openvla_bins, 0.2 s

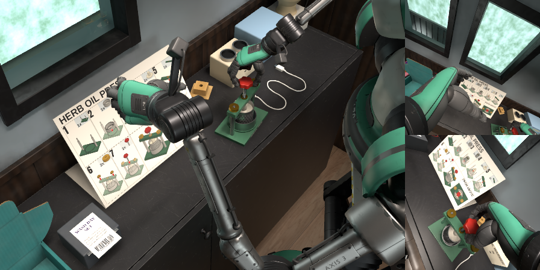R 132 -159 1425, 0 66 75, -99 -11 9, 38, tips 14 22 124, 24 75 125, 6 75 125, -10 40 64, -21 39 58. L -99 -94 892, 15 -25 96, 99 6 -13, 96, tips 15 12 123, 21 -106 124, 4 -106 125, -13 -107 122, -28 -104 102. Base. Camera 1150, 0 -66 -75

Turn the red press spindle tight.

128 128 128 128 172 177 60 128 129 128 128 128 128 128 128 127 128 128 127 128 128 127 128 128 128 128 128 128 255 128 128 128 128 128 128 128 128 128 128 128 128 128 128 128 128 128 128
